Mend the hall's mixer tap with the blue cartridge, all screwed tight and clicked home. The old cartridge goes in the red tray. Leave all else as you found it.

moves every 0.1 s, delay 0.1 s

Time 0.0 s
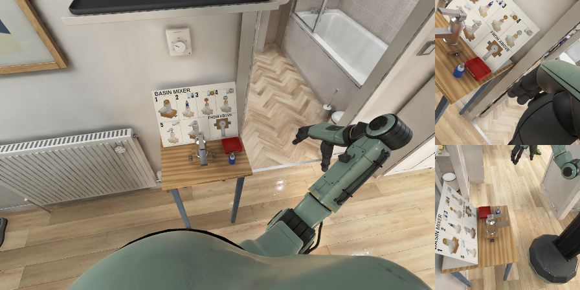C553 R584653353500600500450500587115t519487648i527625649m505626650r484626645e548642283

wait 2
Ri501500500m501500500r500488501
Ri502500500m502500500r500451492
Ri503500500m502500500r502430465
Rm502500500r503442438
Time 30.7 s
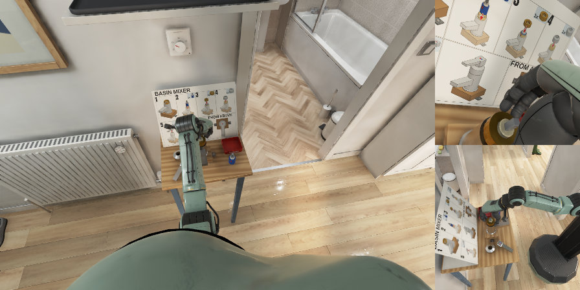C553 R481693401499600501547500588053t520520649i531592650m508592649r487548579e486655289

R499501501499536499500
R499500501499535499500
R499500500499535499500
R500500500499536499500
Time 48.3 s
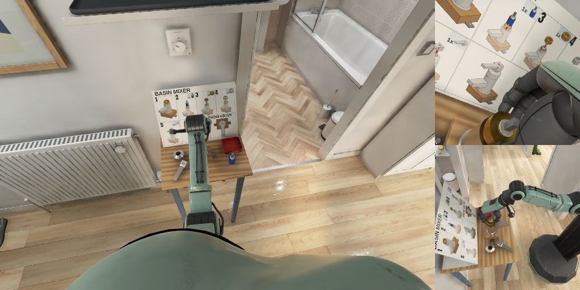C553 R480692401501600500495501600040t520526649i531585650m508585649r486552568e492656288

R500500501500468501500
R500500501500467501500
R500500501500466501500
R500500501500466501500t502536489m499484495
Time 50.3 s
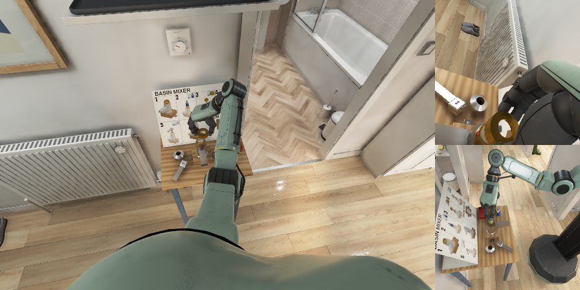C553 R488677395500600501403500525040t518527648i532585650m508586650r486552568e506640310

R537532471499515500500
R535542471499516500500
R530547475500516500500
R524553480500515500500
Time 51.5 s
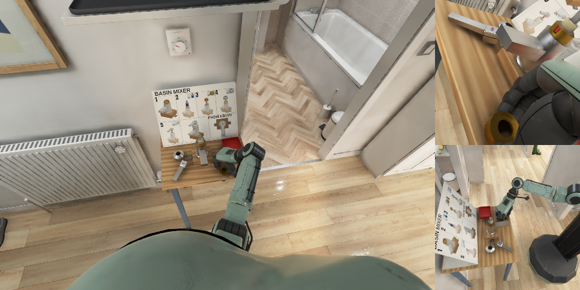C553 R509724378500600500423500563043t519525648i532586650m508587650r486552568e510658282

Ri500501500m500501500
Rt500500499
Rt500498500i500503500m500503500
Rt500493500i500507500m500507500r500499503
Rt500492500i499508500m500508500r500499506
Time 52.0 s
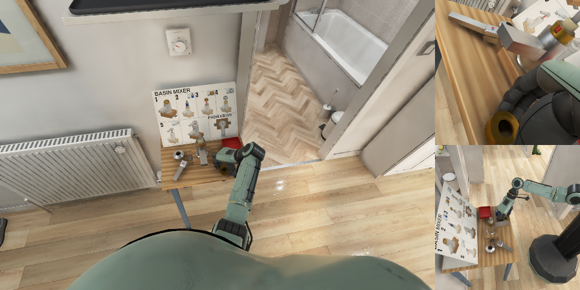C553 R509724378500600500423500563048t519523648i532589650m508590650r486552568e510658282

R500494500t500498500i499503500m500502500r500499506
R500483500t500498500i499503500m500503500r501499506
R500475500t501496500i500505500m500505500r501498505
R500472500t500492500i500508500m500508500r500498504
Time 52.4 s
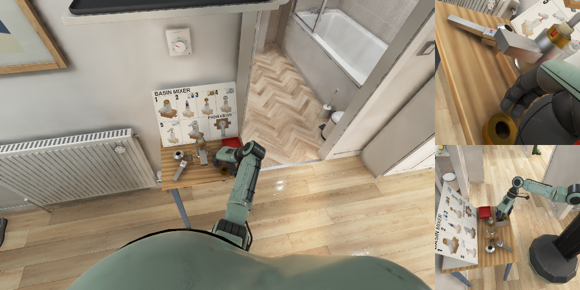C554 R509719378500600500423500563060t519517648i531596650m508596650r486550576e509658281

R500477500t500494500i500505500m500505500r500499503
R500489500
hold
hold
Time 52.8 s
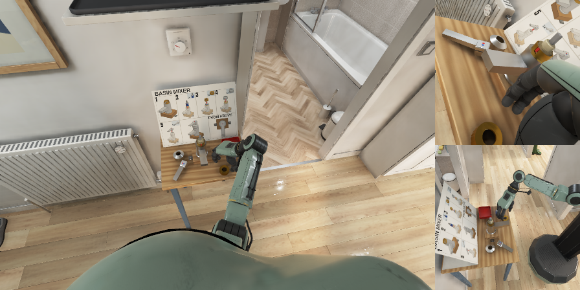C553 R509711378500600500423500563072t519511648i531602650m508602650r487548580e510658282

hold
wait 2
Rt500498501i499503501m499496499
Rt500491501i496511501m498475489
Rt500483500i493516500m498459468
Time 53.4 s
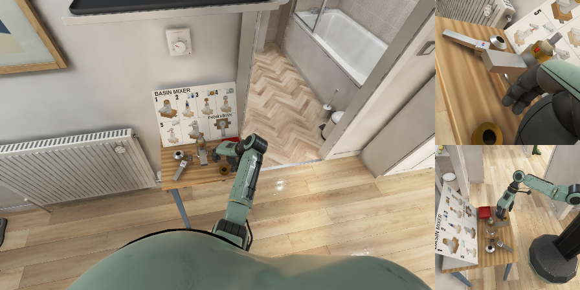C553 R509711378500600500423500563074t519509649i530604651m508599649r487549580e510658282

Rt501481498i493514499m500460452
Rt501486498i493512497m503478459
hold
Rm500497492
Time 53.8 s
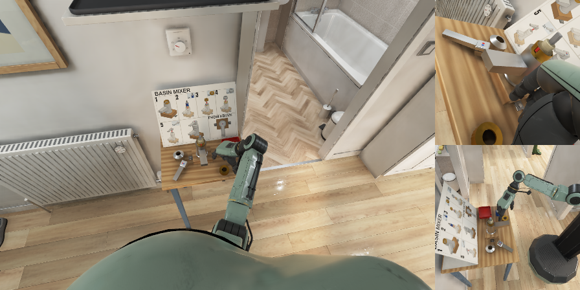C553 R509711378500600500423500563081t520488648i521623649m508553598r487549580e510658282

Rm500500494
hold
R500497500t500506501i500492502
R500484500500497500500t500510501i500488502
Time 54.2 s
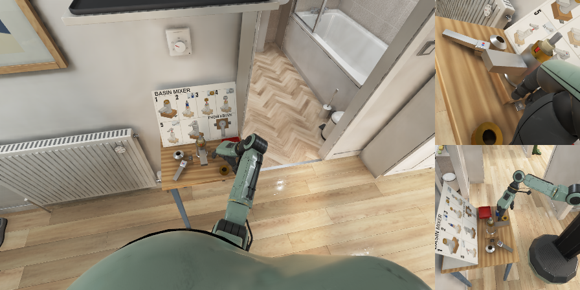C553 R509711378500600500423500563081t520488648i520623649m508553590r487549580e510658282

R499469501501493501500t500512501i500487501
R496455504501487501500t500511500i500489500
R491447508500481501500t500510500i500490500
R480448517500476502500t500510500i500490500
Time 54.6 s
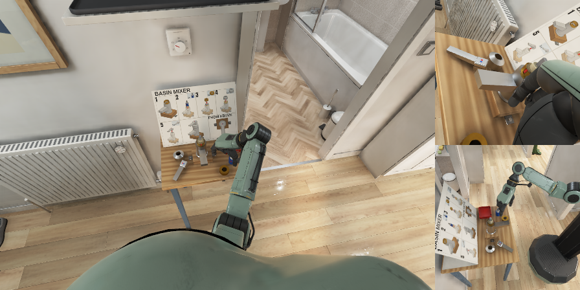C553 R507693380499600501412499548057t520503649i520606650m508553590r487549580e512654290

R470454525500474502500t500511500i500489500
R463462530500475502500t500511500i500489500
R460469531500476502500t500511500i500490500
R462480528500480502500t500510500i500490500
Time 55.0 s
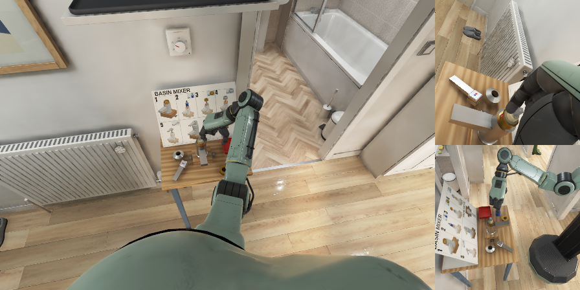C554 R494677390496600501401496516039t520515649i520594650m508553590r487549580e511643305

R467491526500486501500t499510500i500489500
R475502520500491501500t499509500i500489500
R485513511501495501500t499509500i500493500
R494515504501498500500t500510500i500495500
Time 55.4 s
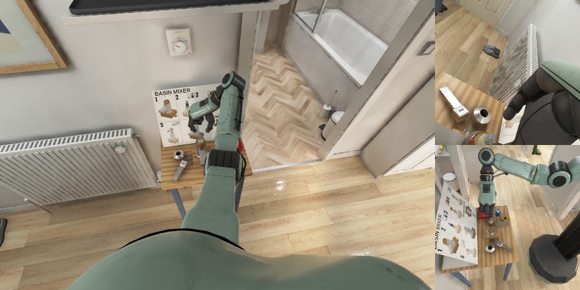C554 R481676400495600499400495495019t519528649i520580650m508553590r487549580e505625322

R499508501t501502499i501496499
Rt502512497i503484496m500500497r500500498
Rt500501500i500499500m501500500r500499500
Rt500504499i500498499m501500500r500500499
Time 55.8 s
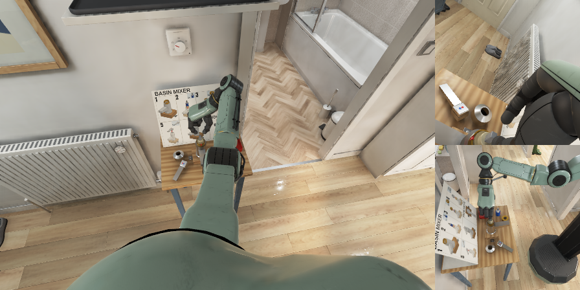C553 R480678401495600500400495494004t520538647i522570648m508553588r487548579e505625323

Rt501515496i502487496m500500498r500501498
Rt499499501i499503501m499500501r500500501
R500501500t500504500i500498500m499500499r500499500
Rt499490503i498512503m500500502r500500502
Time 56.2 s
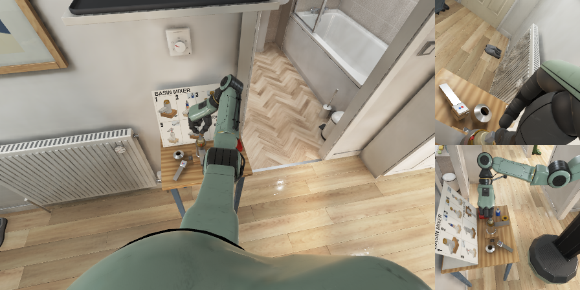C553 R480679401495600500400495494001t520542647i522570648m508553589r487548579e505625322

hold
hold
R500503500
R500507500500499501500
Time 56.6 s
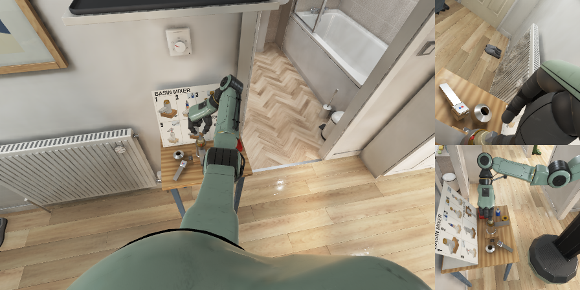C553 R480679401495600500400495494010t519536649i521577650m508553590r487549580e505625322

R500511500
R500513500500500500500
R500512499
R500510499t500503500i500499500
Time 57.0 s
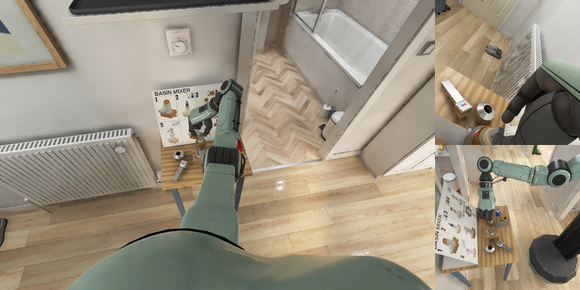C554 R480684401494600500400494494010t519535649i521577650m508553590r487549580e505624323

R500508500t500506500i500496500
R500505500t500506500
Rt500505500i500496500
Rt500505500i500496500
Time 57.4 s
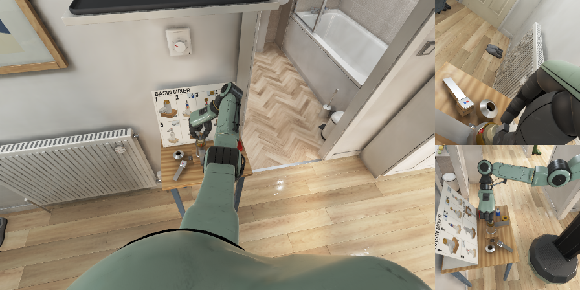C553 R480687401494600500400494494002t520542649i521573650m508553590r487549580e505624323

Rt500505500i501496500
Rt500505500i501496500
Rt501505498i501495498
Rt502517494i503484494m500500497r500500497
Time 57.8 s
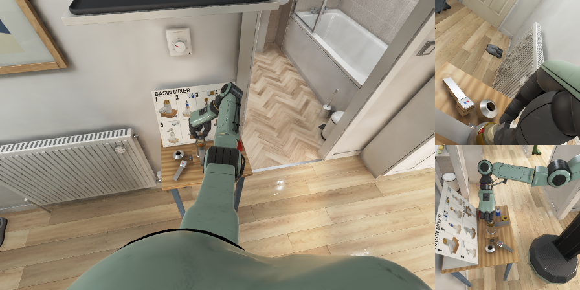C553 R480687401494600500400494494000t520545649i522570650m508553590r487549580e505624323

Rt503527488i504474488m500499496r500500496
Rt503530487i505471487
R499497500m500500496r500500497
R499484499m500500496r500500497
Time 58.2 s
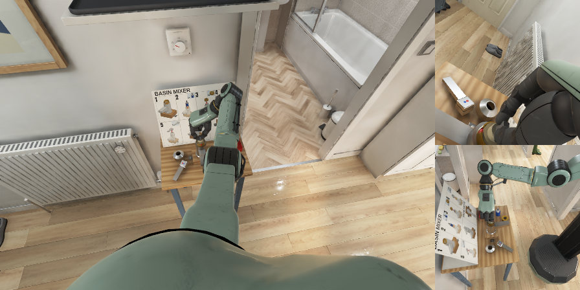C554 R480687401494600500400494494000t518547648i524568650m508552585r487549576e505624323

R500469500500500500500t506529487m500500496r500500497
R504464502500501500500t508529487m500500496r500501497
R511467504500504500500m500500496r500501497
R524480510499513500500
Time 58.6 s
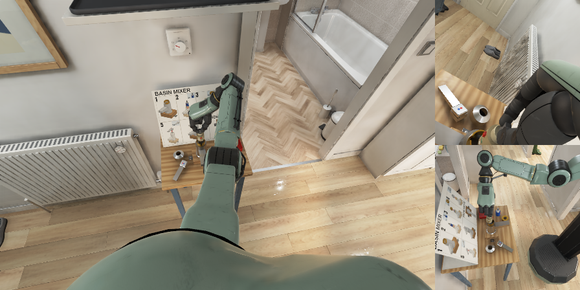C553 R483673402495600500400495497000t517547648i522569650m508552580r487550571e506624323

R537496514499522500500t509529487m500501497r500501497
R545510516500529500500
R546518517500534500500
R544524516500536500500t509529487m500501498r500501498
